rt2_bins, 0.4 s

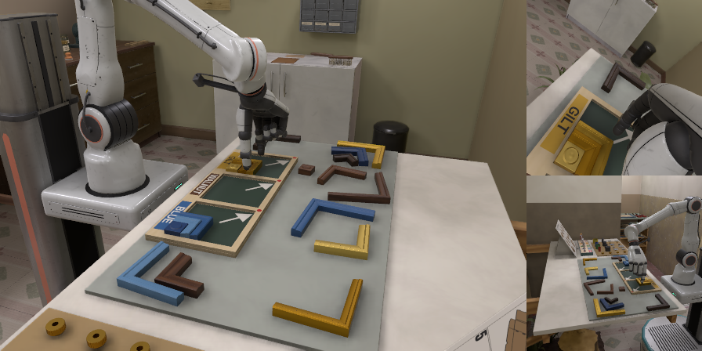R 437 76 63, -1 -4 -100, 3 100 -4, 54, tips 22 15 177, 22 118 178, 9 62 105, -14 57 90, -30 56 82. Base. Camera 767 -878 472, -28 86 -42, 95 31 0

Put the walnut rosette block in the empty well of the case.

0 151 137 146 129 128 123 200 128 139 128 128 115 128 128 128 128 128 128 128 128 128 128 128 128 128
